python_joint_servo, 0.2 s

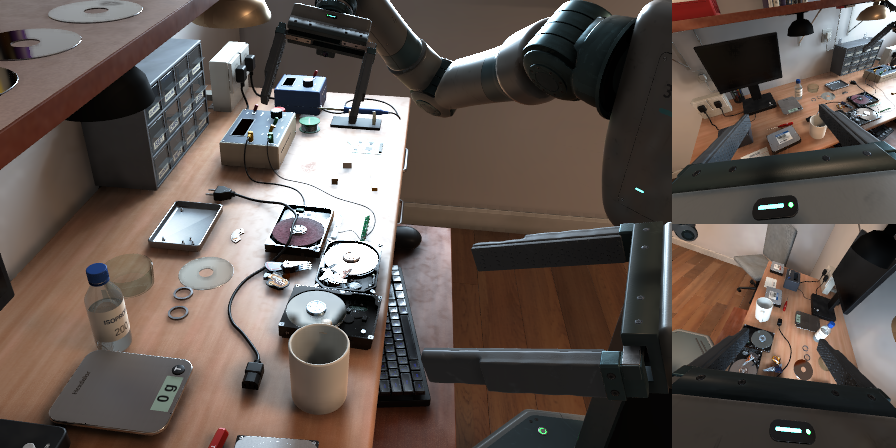R joints -36 53 80 127 -65 88 -38, 343 -499 297, 64 51 -58, 71 -68 17, 128. L joints 47 18 -17 134 -115 89 11, 546 11 343, 43 -82 -38, -88 -47 3, 128. Torso joints 633. Camera 856 245 658, -51 -67 -54, -80 60 1
right.servo_j([-0.623, 0.930, 1.389, 2.217, -1.141, 1.536, -0.657])
right.gripper.move(0.128)
left.servo_j([0.815, 0.320, -0.301, 2.345, -1.999, 1.559, 0.194])
left.gripper.move(0.128)
torso.move(0.633)

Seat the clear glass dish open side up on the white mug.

right.servo_j([-0.644, 0.895, 1.279, 2.302, -1.305, 1.429, -0.537])
